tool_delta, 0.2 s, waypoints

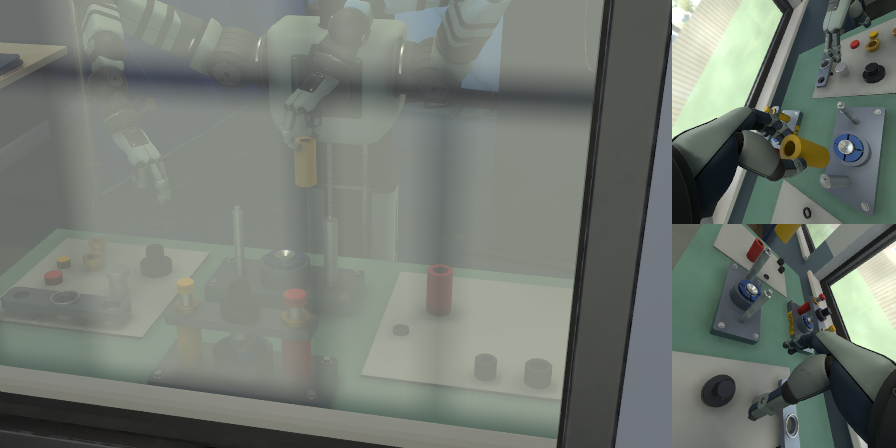R -342 671 1616, 0 100 0, 65 0 -76, 81, tips 13 -11 103, 20 89 104, 5 90 105, -8 34 55. L -59 556 1556, 1 100 0, 73 -1 68, 31, tips 13 -16 104, 20 -59 105, 5 -59 105, -9 -36 47. Base. Camera 844, 0 42 91, 100 1 0

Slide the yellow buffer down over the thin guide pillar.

R500500500t500500500i500500500r500500500 L544467501501501507485t500488498i499505499m500506498r500500500 B500500500
